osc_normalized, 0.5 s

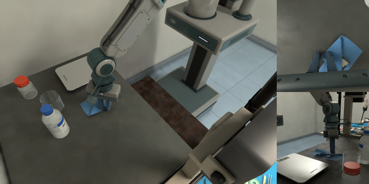R 695 118 14, 8 -1 -100, 67 -74 6, 16. Camera 840 505 588, -40 -50 -77, -80 60 2

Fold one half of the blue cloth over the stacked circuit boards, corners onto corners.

[0.035, -0.038, -0.007, 0.000, -0.002, -0.001, 0.98]
